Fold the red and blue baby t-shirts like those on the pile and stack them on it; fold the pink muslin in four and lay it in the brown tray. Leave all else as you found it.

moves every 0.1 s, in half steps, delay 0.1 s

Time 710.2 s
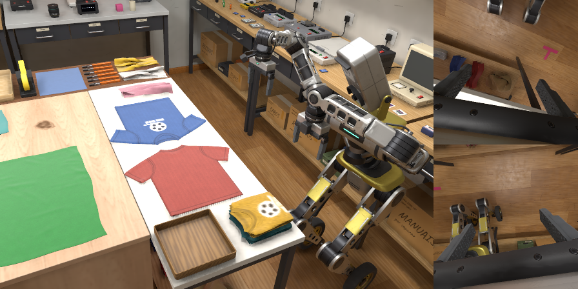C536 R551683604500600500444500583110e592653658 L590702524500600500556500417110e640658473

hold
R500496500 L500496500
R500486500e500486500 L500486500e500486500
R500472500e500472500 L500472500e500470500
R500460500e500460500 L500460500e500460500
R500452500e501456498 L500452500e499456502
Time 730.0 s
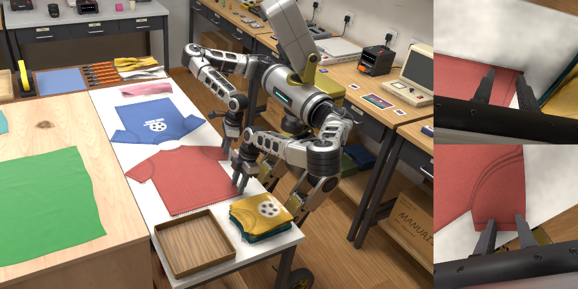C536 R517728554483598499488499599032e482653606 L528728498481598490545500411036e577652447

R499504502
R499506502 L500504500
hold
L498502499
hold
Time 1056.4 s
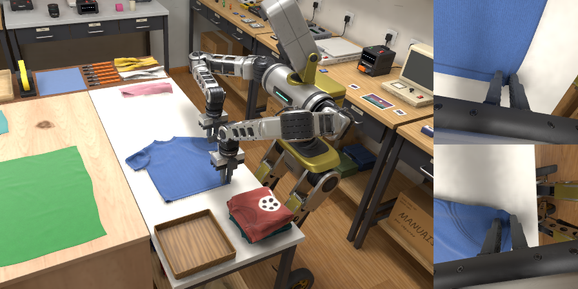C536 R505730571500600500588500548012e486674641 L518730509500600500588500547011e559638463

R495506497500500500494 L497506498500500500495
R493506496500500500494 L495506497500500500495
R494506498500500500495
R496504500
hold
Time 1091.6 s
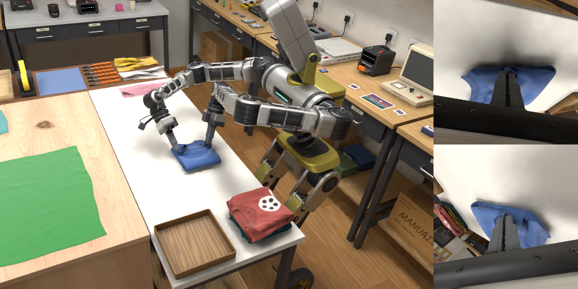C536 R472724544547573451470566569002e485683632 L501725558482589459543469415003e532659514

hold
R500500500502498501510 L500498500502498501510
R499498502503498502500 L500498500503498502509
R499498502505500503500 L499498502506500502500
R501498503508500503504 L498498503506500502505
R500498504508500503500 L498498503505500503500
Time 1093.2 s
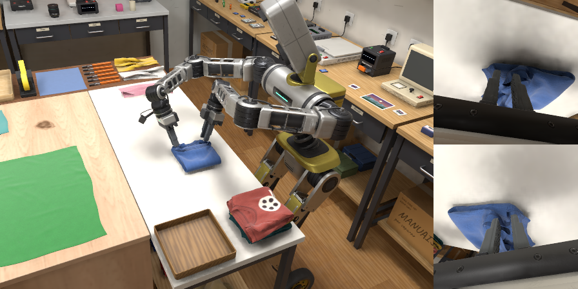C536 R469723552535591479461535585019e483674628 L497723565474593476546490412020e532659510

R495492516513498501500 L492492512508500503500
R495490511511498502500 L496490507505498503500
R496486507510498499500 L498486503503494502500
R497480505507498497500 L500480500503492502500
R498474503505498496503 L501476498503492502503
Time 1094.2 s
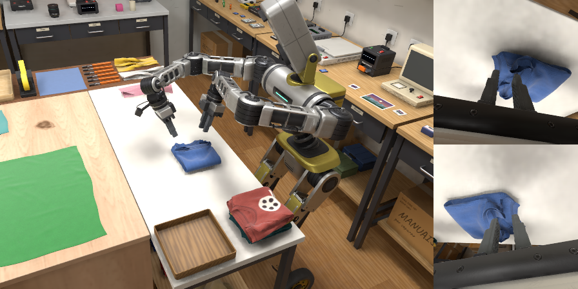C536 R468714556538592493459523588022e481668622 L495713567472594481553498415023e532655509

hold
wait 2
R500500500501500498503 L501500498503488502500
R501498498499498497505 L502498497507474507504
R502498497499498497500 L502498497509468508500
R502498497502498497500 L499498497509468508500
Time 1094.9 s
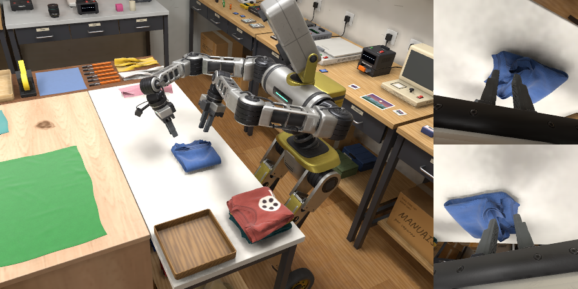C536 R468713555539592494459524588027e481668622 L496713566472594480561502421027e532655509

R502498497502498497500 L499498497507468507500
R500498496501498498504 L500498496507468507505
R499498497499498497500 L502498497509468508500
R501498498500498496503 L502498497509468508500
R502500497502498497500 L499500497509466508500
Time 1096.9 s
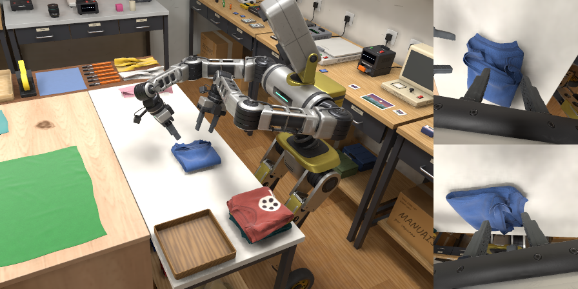C536 R470713552550587501457524587052e481669612 L496713563471592474582538543052e532659508

R502502497504498498500 L500500496509466508500
R504500498502500497504 L499502497510464511505
R504500498502500497500 L499502497510464511500
R505502496502498497503 L499500497508466510500
R503502495 L498500496508466510500
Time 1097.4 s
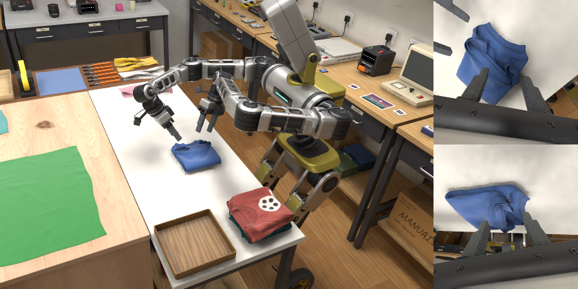C536 R471713551552585504457523587056e481669610 L496713562471592473562539568057e532660508

R502502497501500498500 L499502497508466510505e502486501
R504502498 L499502497508466510500
R504502498500500500505 L499502497510466511500
R502502497 L499502497510468511500
R502502497500500500503 L500502496508468510505
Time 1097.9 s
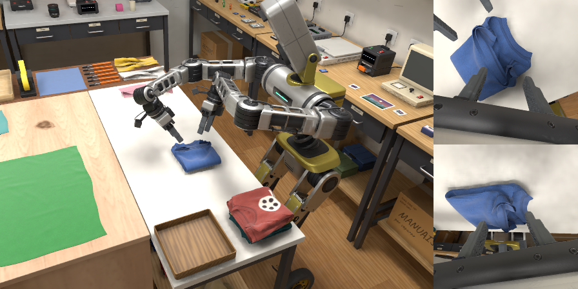C536 R472713550553584505456523587064e481669608 L496713561472591471530537588062e532659508

R502504497 L500504496508466510500
R502504497 L499506497507466512500
R504506498 L499506497507468512500
R504506498500500500504 L499504497508468510505
R501504498 L499504497508468510500
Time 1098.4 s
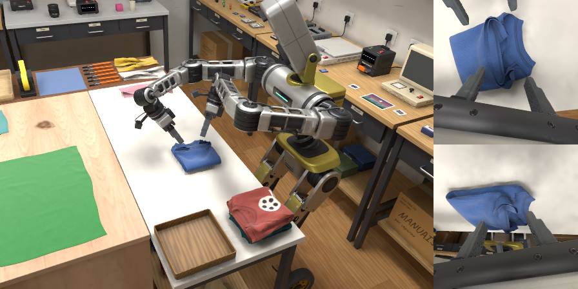C536 R472714549553584505456523587067e481670608 L496714560472591469500533595067e532660508

R502504497500500500503 L499506497508468510500
R504504498 L501506498508470510500
R504506498 L499506497508470510504
R501506498 L499506497507470512500
R502504497 L499506497507472512500e500498500
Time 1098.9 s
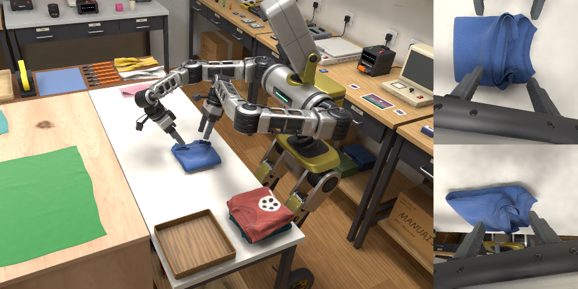C536 R473716548553584505457523587074e481671608 L495716560473591468467523591076e532663509

R501502498 L501504498504484505500
L500500500502494501500
hold
R500500500
R500502500 L500502500
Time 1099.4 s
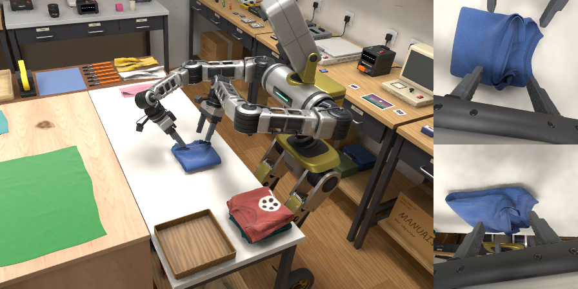C536 R473716548553584505456523587074e481671607 L495717559473590467456519588076e532662509

R500510500 L500510500
R500520500 L499522502
R500530500 L499530502
R500534500 L501534503
R499530502 L501532503
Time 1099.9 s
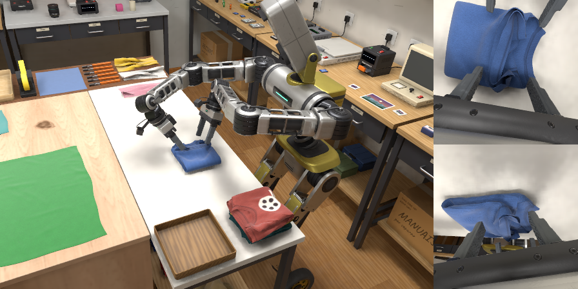C536 R473722548553584505457523587074e481673607 L495723560473590467456519588076e532665509

R499524502 L499526502
R498514499 L499514502
hold
R500500500 L500500500500502500500
hold
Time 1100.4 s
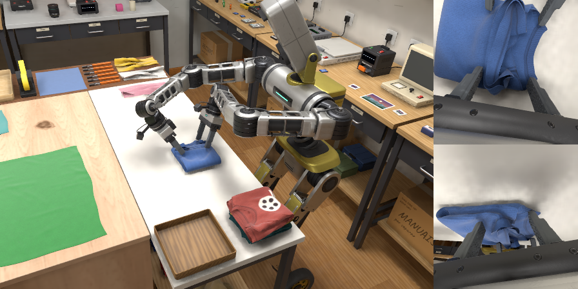C536 R473726548553584505456523587074e481675607 L495726560473590467457519588076e531667510

hold
hold
R502504501 L498504499
R504508500 L499508497
R504508500 L499508497
R504508500 L498506499
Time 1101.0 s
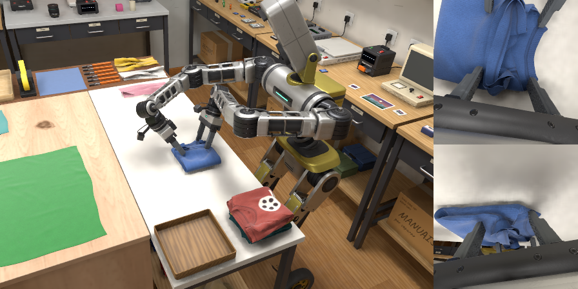C536 R474727548553584505456523587074e481676607 L495727560472590467457519588076e532667510

R504506500 L497506498
R503506499500500500503 L498506499
R500506500500500500503 L498508496
R500506500500500500497
R500508500 L499506497
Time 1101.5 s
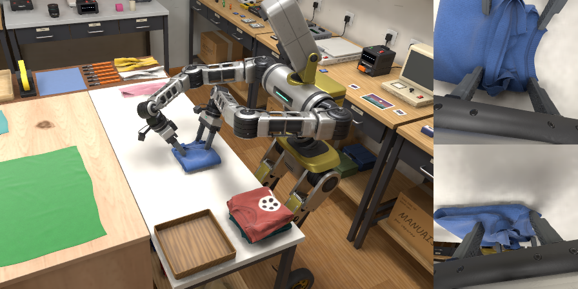C536 R474727548553585505456522587077e481676608 L495728560472590468457518588076e532668509

hold
R502508501498500499496
R502508501498500499509
hold
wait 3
R500508500499500497494 L499506497497498498494
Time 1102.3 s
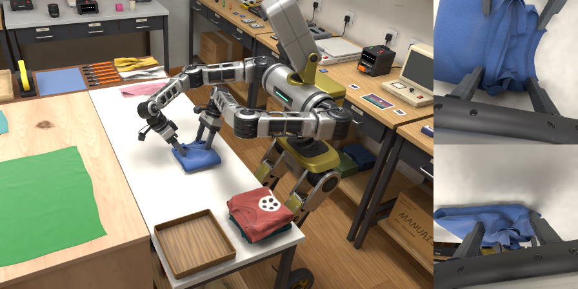C536 R474727548553585505456522587075e481676608 L495728560472590468457518588076e532668509

R500508500498500496500 L499506497495498497500
R503508499495500497494 L499506497495500497493
L499506497495500497500
R503510499497500498493 L500506496495498497494
R501510498495500497500 L500508496495498497500
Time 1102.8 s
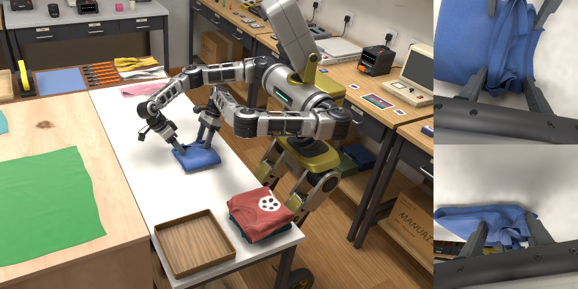C536 R474727548554584504457524587055e481676608 L495728559474590465457521588056e531668511

R501508498495500497494 L500508496495500497494
L500508496493500496500
R501508498497500498494 L500506496493500496494
R501510498495500497500 L500508496
R502510497495500497494 L500508496495500497493
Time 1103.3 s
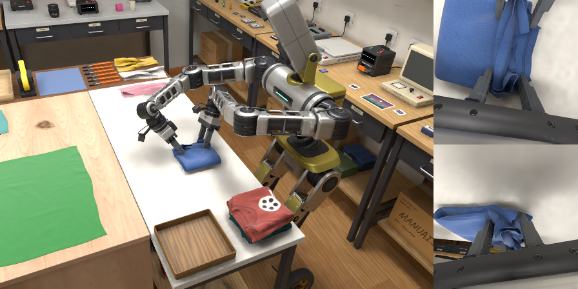C536 R474728548555583502457526586044e481677608 L495728559475589462457525587044e531668512

L502508494
R502508497497500498493 L502506494495500497494
hold
R501508498497502498495 L502506497497500498494
hold
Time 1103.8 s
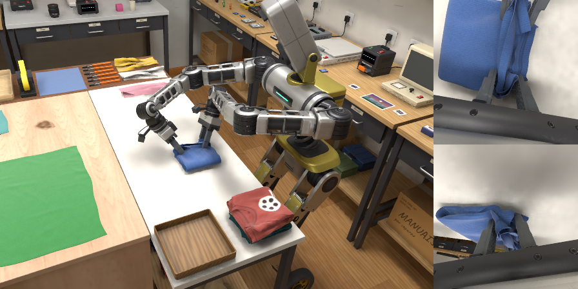C536 R475728548556583500457529586031e482677609 L495728558477588460457528586031e531668513

R502508497498500499494 L500506496497500498494
R502510497 L500508496
R502508497498500499494 L500506496498500499494
L502508497
R499508497498500499492 L502506497499500497492
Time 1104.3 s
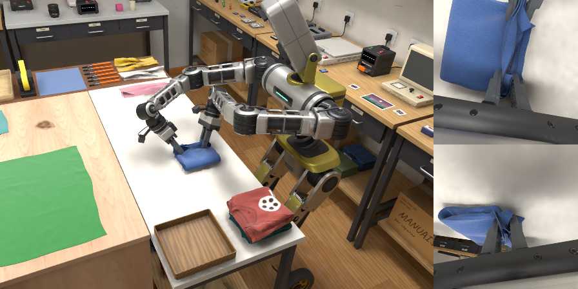C536 R475728547557582499458531585015e482678609 L496729558477588458457530585016e531668514

R499508497498500499493 L502506497499500497492
L498508499501500498495
L498508499500500500495
R500510500501500503495 L500508500500500500495
R500510500501500503495 L500508500501500498495
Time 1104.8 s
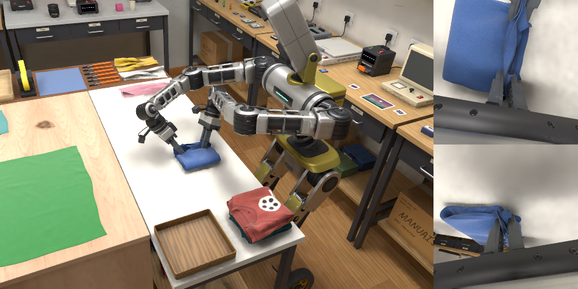C536 R475728547558582498458532585009e482678609 L496729557478587457457531585009e531668514

R498508499500500500495 L500508500503500499500
hold
R499510502
hold
hold
hold
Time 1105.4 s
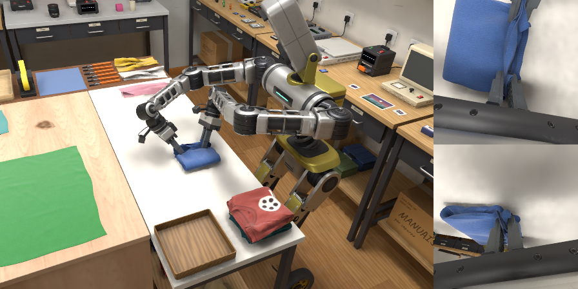C536 R475728547558582498458532585007e482678609 L496729557477587457457531585009e531668514

R497508501
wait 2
R500506500
R501496498503502502500 L500496496503502499500
R502482494505504503500 L504482491504502500500
R505468489507504504500 L510468485506504502500
R510460485507504504500 L512458481506506502500
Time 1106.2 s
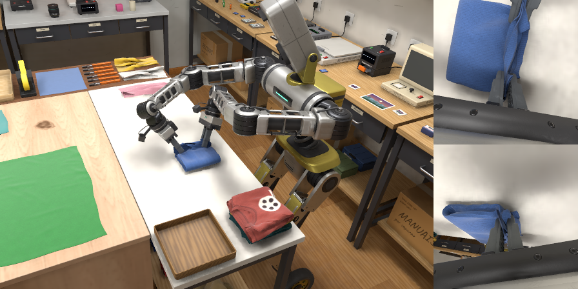C536 R476725546556583499459528587007e481676608 L497725555476588460459528587008e532665509

R511454483507506504500 L513454480506506502500
R512452481507506504500 L514452478506506502500e509452460
R512450477508506505500 L516452475509506504500e512448455
R515450474511506505500 L517450470511506505500
R517450470511508505500 L519450467512506503500
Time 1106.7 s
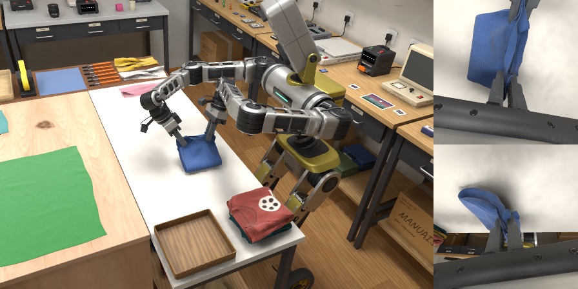C536 R479713541553585502463521590007e481671605 L500713550471590468463521590008e533657500

R519452470512508503500e506454466 L521450464512506503500e514488466
R521452468514508504500e508450462 L522450462511506505500e528482435
R522452466513508506500e512452460 L523452460511508505500
R521454468509510504500e511456464 L523454460512510503500
R521456471508510503500e512464470 L524458463509510501500
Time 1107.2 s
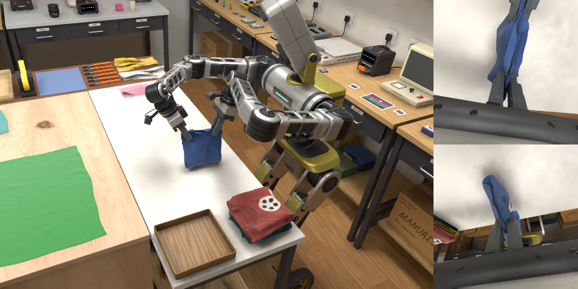C536 R485698531549587509470508595007e483657594 L507698539466592481469508595008e542650479

R520460472508510503500 L523460465506512502500
R522464474506512502500 L523462467506512502500
R521466475506512502500 L523466467506510502500
R520470480506510502500 L521470471506508502500
R519474481504508500500 L519474474504508500500
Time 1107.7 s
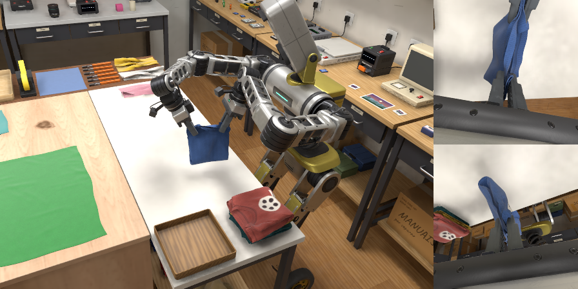C536 R490689525549587509479501598007e486652588 L512689530463592489478502597008e550648468

R515480484504506500500 L516480479504508500500
R508488491 L509488489
hold
L500500500
hold
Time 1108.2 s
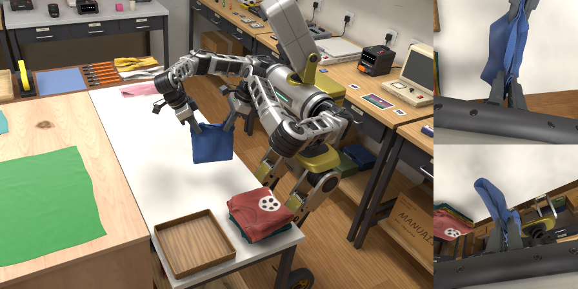C536 R493686522549587510482499598007e488650585 L515685527462592493482500598008e555648462

hold
hold
hold
hold
hold
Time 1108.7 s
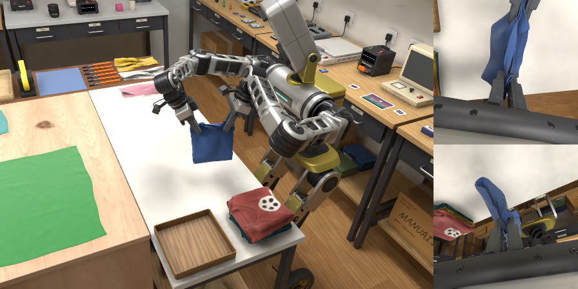C536 R493686522549587510482499598007e488650585 L515685527462592493482500598008e555648462

hold
hold
hold
hold
hold
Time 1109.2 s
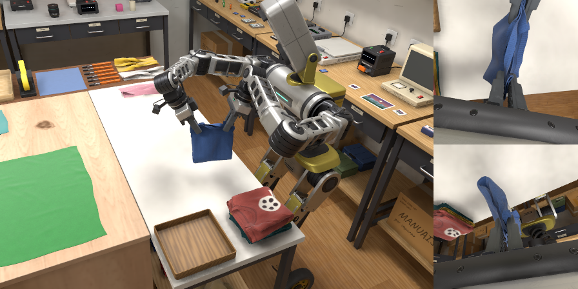C536 R493686522549587510482499598007e488650585 L515685527462592493482500598008e555648462

hold
hold
hold
hold
hold
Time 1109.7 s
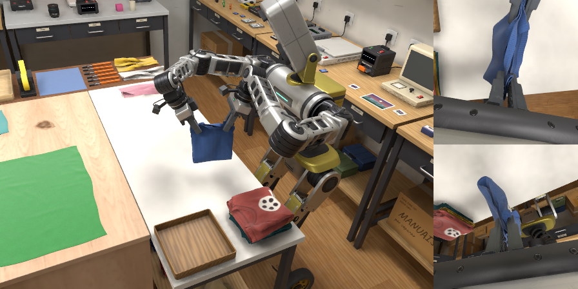C536 R493686522549587510482499598007e488650585 L515685527462592493482500598008e555648462

hold
hold
hold
hold
hold
